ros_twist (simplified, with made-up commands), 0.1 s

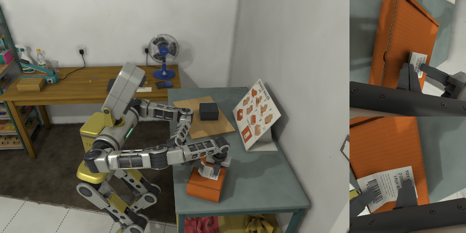R 571 -5 98, -5 11 -99, 100 -4 -5, 0. L 490 0 110, 61 22 -76, 79 -5 62, 0. Base. Camera 633 -968 1131, -22 78 -59, 96 28 0

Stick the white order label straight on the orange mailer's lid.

right_twist: {linear: {x: 0.000, y: 0.000, z: 0.000}, angular: {x: 0.00, y: 0.00, z: 0.00}}
right_gripper: {position: 0.000}
left_twist: {linear: {x: 0.000, y: 0.000, z: 0.000}, angular: {x: 0.00, y: 0.00, z: 0.00}}
left_gripper: {position: 0.000}
cmd_vel: {linear: {x: 0.000, y: 0.000}, angular: {z: 0.00}}
